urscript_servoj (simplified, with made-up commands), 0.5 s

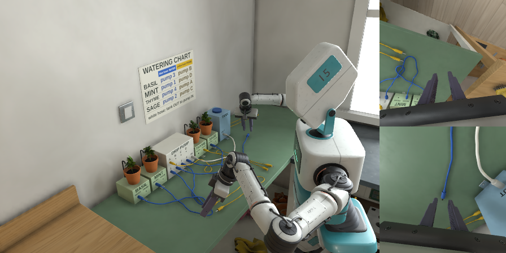R joints 62 89 -57 100 68 -103 107, 353 -617 61, -8 -40 -91, 98 -17 -1, 31. L joints 94 56 -77 121 75 -91 62, 497 231 135, 47 0 -88, 1 100 1, 31. Torso joints 270. Base. Camera 329 1154 955, 19 -88 -44, -98 -19 -6
right: servoj([1.0786, 1.5509, -0.9985, 1.7413, 1.1793, -1.7940, 1.8723])
right: rq_move(193)
left: servoj([1.6423, 0.9805, -1.3420, 2.1058, 1.3077, -1.5845, 1.0883])
left: rq_move(194)
set_torso([0.270])
set_base([0.000, 0.000, 0.0000])

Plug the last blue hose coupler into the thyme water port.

right: servoj([1.0798, 1.5401, -0.9949, 1.7248, 1.1762, -1.8100, 1.8978])
